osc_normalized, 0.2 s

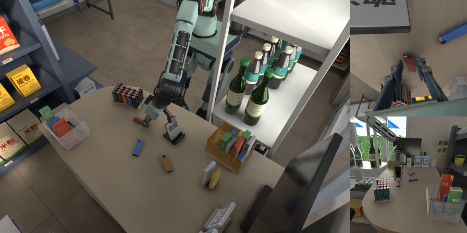R 632 128 37, 8 -41 -91, 98 19 1, 34. Base. Camera 1054 640 866, -49 -40 -77, -64 77 0

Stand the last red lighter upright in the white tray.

[0.008, -0.001, -0.047, 0.001, -0.001, -0.014, 0.51, 0.000, 0.000, 0.000]
